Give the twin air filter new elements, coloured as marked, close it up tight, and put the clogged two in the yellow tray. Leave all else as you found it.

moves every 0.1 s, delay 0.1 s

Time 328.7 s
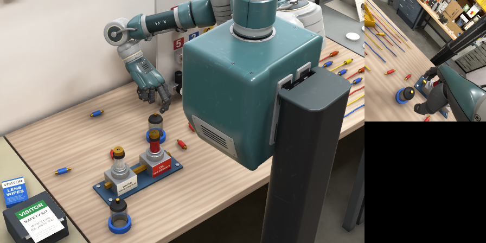C539 R474744576500600499577500436073t515502625i524591625m506591626r490540566l479539559e527668575

R501513501501496500500
R500508499
hold
R500501499
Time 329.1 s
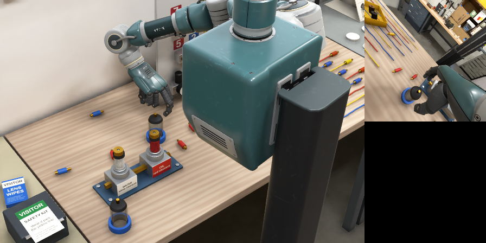C539 R475749579500600500582500442073t515502625i524591625m506591626r490540566l479539559e525670573

R500500499
hold
hold
R501505498t500505500i500495500m500495500
R500511498t500511500i500489500m500489500
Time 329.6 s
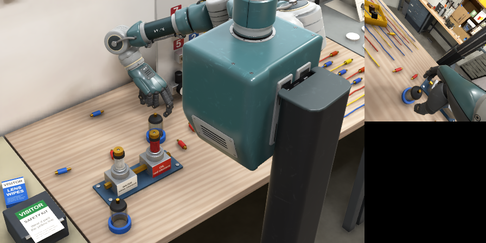C539 R475750579500600500582500442073t515502625i524591625m506591626r490540566l479539559e524670573

R500520498t500511500i500488500m500488500
R499525499t500511500i500488500m500488500
R500526499t500510500i500488500m500488500
R500522499t500509500i500495500m500494500
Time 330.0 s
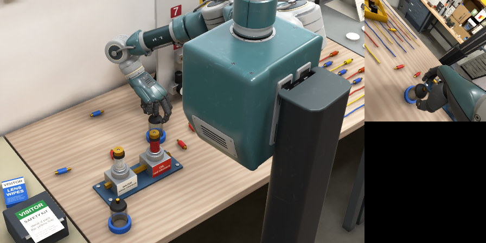C539 R475758579500600500581500442047t515515625i524577626m506577626r490540566l479539559e522674570

R501515499t500508500i500494500
R501511499t501508498i499495499m500495498r500500499
R501508499t502524493i498487496m500486495r500500497l500501498
Rt504539485i497480493m500479492l501500497
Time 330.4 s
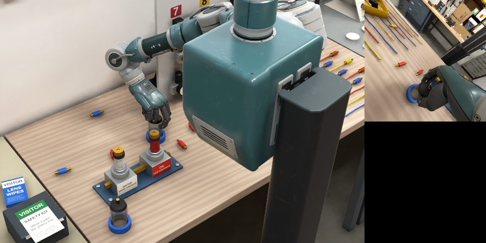C539 R475763579500600500581500442037t515520624i524571625m506572625r490540566l479539559e519677568

Rt504540485i498480494r500500497l501501497
Rt504541484i498478494m500478492r500500497l501501498
Rr500500497l501500498
Rt504538486i497479494m499479493r500500497l500500498
